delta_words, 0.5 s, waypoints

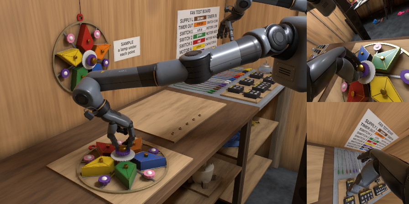R 383 243 1568, 0 100 0, -30 0 95, 96, tips 17 -13 122, 29 106 123, 6 107 125, -18 107 121. L -108 502 884, 0 100 0, -97 0 -22, 14, tips 16 -31 123, 25 -67 125, 6 -56 122, -14 -42 56. Base. Camera 586, 0 36 93, 100 0 0

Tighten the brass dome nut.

R down 1 L right 1 up 4 ccw 23 open 14t500508501i500494500m500490501r500501503 B500500500
